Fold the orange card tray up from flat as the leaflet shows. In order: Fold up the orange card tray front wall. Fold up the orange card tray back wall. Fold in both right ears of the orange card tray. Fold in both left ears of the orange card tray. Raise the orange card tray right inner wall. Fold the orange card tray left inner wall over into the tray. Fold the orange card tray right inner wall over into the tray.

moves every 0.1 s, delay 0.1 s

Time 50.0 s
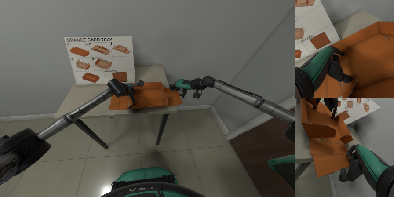C550 R549622367488598517418480554028t515517607i516576607m506543574r490541566l478539559e612560276 L481619354524597504515500401057t514502624i514404626m507455565r490458558l478459552e412579268

R495487500
R494485500t502501499
R493486500499500500500
R492487500
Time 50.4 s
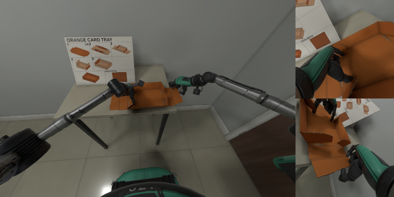C550 R548617367489598516418482554027t515517607i516576607m506543574r490541566l478539559e613557277 L481619354524597504515500401057t514502624i514405626m507455565r490458558l478459552e412579268

R490488500 Lt501491501i501506501m500500499r500499499
R488488499499500502500
R486488499499500505500t502500500
R484486499499500507500
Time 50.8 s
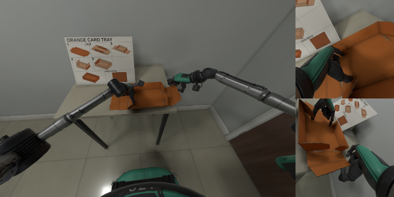C550 R544611366487598516418481554027t516518606i516576607m506543574r490541566l478539559e613555277 L481619354524597504515500401057t514502624i515405626m507455564r490457557l478459552e412579268

R482486499499500507500
R478486499499500505500
R475487498500499501500
R473491497501497498500
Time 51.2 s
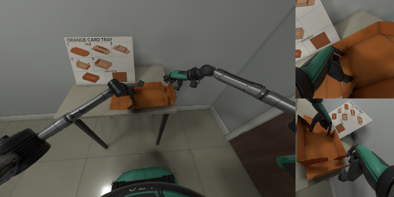C550 R535604365479597514420475554027t517518606i516576607m506543574r490541566l478539559e612555278 L481619354524597504515500401057t514502624i515405626m507455564r490457557l478459552e412579268

R472494497501494496500
R472497497500492495500
R472501497500491496500t501499500e486500515
R473505497501491496500t500499500
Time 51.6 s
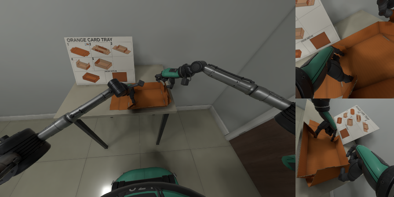C550 R523602363484598514413479546027t517518606i516576607m506543574r490541566l478539559e607556284 L481619354524597504515500401057t515502624i515405626m507455564r490457557l478459552e412579268

R479503497501491497500
R496493498502490502500
R511482499503489507500
R517475500503488509500
